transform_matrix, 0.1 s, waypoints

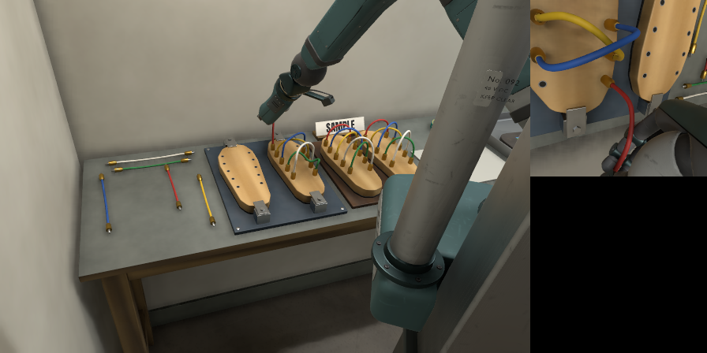R 486 480 105, 86 19 -47, -48 58 -65, 0, tips 16 40 124, 21 54 124, 4 50 122. Base. Camera -436 279 612, 77 18 -61, 27 -96 6
matrix: -0.148 -0.484 0.863 0.486 -0.791 0.582 0.191 0.480 -0.594 -0.654 -0.469 0.105; gripper: 0.000; thumb: 0.016 0.040 0.124; index: 0.021 0.054 0.124; middle: 0.004 0.050 0.122
base: 0.000 0.000 0.000

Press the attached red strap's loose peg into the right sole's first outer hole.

matrix: -0.224 -0.464 0.857 0.484 -0.748 0.646 0.154 0.476 -0.625 -0.607 -0.492 0.110; index: 0.021 0.050 0.123
